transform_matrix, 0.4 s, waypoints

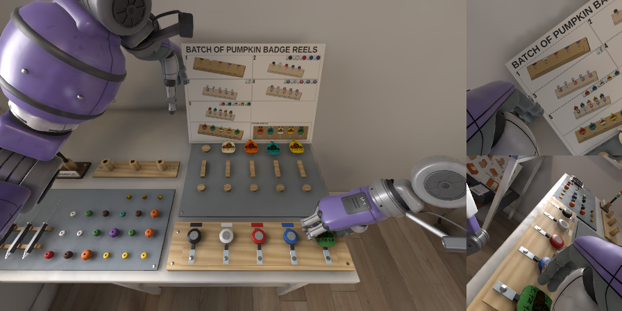R 319 -206 40, 1 -1 -100, 1 100 -1, 51, tips 15 14 125, 24 80 125, 7 80 126, -10 41 62. L 563 125 236, -1 0 -100, -100 0 1, 96, tips 15 12 123, 21 -106 124, 4 -106 125, -13 -107 122. Base. Head 0 50. Camera 177 0 476, 64 0 -77, 0 -100 0
right matrix: -1.000 0.009 0.008 0.319 0.009 1.000 -0.010 -0.206 -0.008 -0.010 -1.000 0.040; gripper: 0.051; thumb: 0.015 0.014 0.125; index: 0.024 0.080 0.125; middle: 0.007 0.080 0.126; ring: -0.010 0.041 0.062
left matrix: 0.000 -1.000 -0.008 0.563 -1.000 0.000 -0.002 0.125 0.002 0.008 -1.000 0.236; gripper: 0.096; thumb: 0.015 0.012 0.123; index: 0.021 -0.106 0.124; middle: 0.004 -0.106 0.125; ring: -0.013 -0.107 0.122
base: 0.000 0.000 0.000
head: 0.000 0.873

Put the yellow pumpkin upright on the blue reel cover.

right matrix: -1.000 0.008 0.007 0.462 0.008 1.000 -0.011 -0.207 -0.007 -0.010 -1.000 0.049; gripper: 0.052; thumb: 0.015 0.013 0.125; middle: 0.007 0.081 0.126; ring: -0.010 0.040 0.065
left matrix: 0.000 -1.000 -0.007 0.563 -1.000 0.000 -0.002 0.125 0.002 0.007 -1.000 0.236
head: 0.001 0.873
